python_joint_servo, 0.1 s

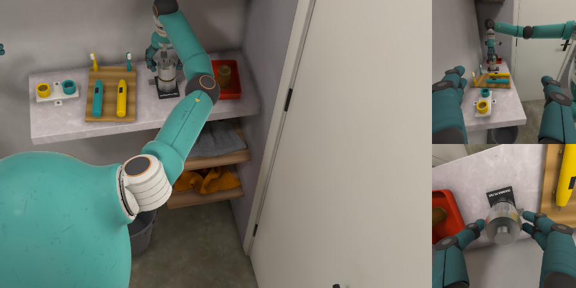R joints 91 48 -53 58 -102 100 116, 624 -265 102, 0 0 -100, 0 100 0, 63, tips 0 -41 145, 12 39 146, -12 39 146. L joints 40 39 16 95 -62 88 -147, 481 208 215, 10 -99 -7, -99 -9 -6, 126, tips 0 75 145, 12 -74 147, -12 -74 147. Torso joints 454. Base. Camera -618 -320 1357, 60 -6 -80, -2 -100 6
right.servo_j([1.582, 0.845, -0.918, 1.008, -1.772, 1.752, 2.032])
right.gripper.move(0.063)
right.move_thumb(0.000, -0.041, 0.145)
right.move_index(0.012, 0.039, 0.146)
right.move_middle(-0.012, 0.039, 0.146)
left.servo_j([0.694, 0.675, 0.283, 1.651, -1.086, 1.533, -2.564])
left.gripper.move(0.126)
left.move_thumb(0.000, 0.075, 0.145)
left.move_index(0.012, -0.074, 0.147)
left.move_middle(-0.012, -0.074, 0.147)
torso.move(0.454)
base.move(0.000, 0.000, 0.000)

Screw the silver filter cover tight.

right.servo_j([1.593, 0.850, -0.945, 1.004, -1.750, 1.742, 1.544])
right.move_middle(-0.012, 0.040, 0.146)
left.servo_j([0.694, 0.675, 0.283, 1.650, -1.086, 1.533, -2.564])
